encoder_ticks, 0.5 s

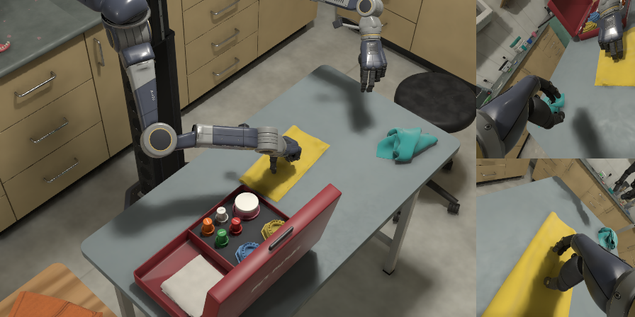R joints 22 48 -87 68 82 -55 -59, 439 33 816, -1 0 -100, -8 100 0, 60, tips 15 10 124, 24 84 125, 6 84 125, -10 40 66, -21 39 59. L joints 77 59 -75 81 91 -68 -53, 506 351 973, 10 -10 -99, -70 70 -14, 30, tips 15 -24 124, 24 -69 126, 7 -69 126, -10 -40 66, -21 -39 60. Torso joints 654. Base. Camera 1255 -1076 2353, -45 50 -74, 74 67 0
2301,2598,1060,2822,2977,1427,1379,60,15,10,124,24,84,125,6,84,125,-10,40,66,-21,39,59,2926,2714,1191,2965,3081,1278,1449,30,15,-24,124,24,-69,126,7,-69,126,-10,-40,66,-21,-39,60,654,0,0,2048

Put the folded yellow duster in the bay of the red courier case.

2300,2598,1059,2820,2976,1428,1380,43,16,23,123,24,78,125,6,77,124,-10,40,64,-21,39,57,2925,2713,1191,2966,3080,1279,1449,30,15,-25,124,23,-69,125,7,-69,126,-10,-41,66,-21,-39,60,654,0,0,2048
